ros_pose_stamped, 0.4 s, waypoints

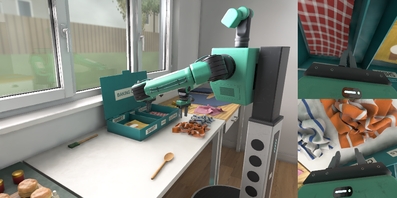R 421 23 61, -1 0 -100, 6 100 0, 48. L 641 174 88, 12 2 -99, -20 98 -1, 6. Base. Camera -438 1191 543, 70 -67 -24, -69 -73 0
right_pose: {position: {x: 0.4213, y: 0.0231, z: 0.0610}, orientation: {x: -0.030, y: -1.000, z: 0.002, w: 0.004}}
right_gripper: {position: 0.0476}
left_pose: {position: {x: 0.6408, y: 0.1737, z: 0.0878}, orientation: {x: -0.101, y: 0.993, z: 0.003, w: 0.061}}
left_gripper: {position: 0.0059}
base: {forward: 0.0000, left: 0.0000, turn_left: 0.000}

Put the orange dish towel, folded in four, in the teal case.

right_pose: {position: {x: 0.4193, y: 0.0249, z: 0.0492}, orientation: {x: -0.044, y: -0.999, z: 0.003, w: 0.002}}
right_gripper: {position: 0.0506}
left_pose: {position: {x: 0.6176, y: 0.1792, z: 0.1225}, orientation: {x: -0.100, y: 0.994, z: 0.003, w: 0.052}}
left_gripper: {position: 0.0094}
base: {forward: 0.0000, left: -0.0001, turn_left: 0.000}
